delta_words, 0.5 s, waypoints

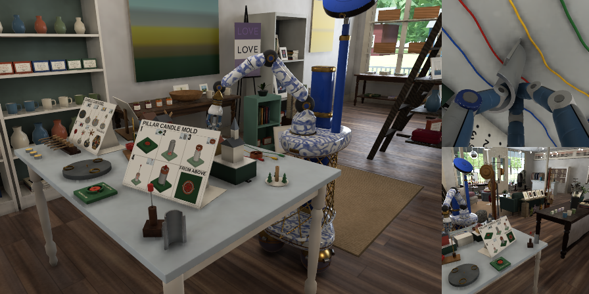R -56 492 1841, -18 98 -7, 87 12 -47, 0, tips 0 -9 147, 7 5 146, -6 4 146. Base. Camera 586, 0 31 95, 100 1 0

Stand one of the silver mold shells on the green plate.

R up 39 tipaway 1 tipleft 1 close 1t500512494i491492494m507492495 B500500500
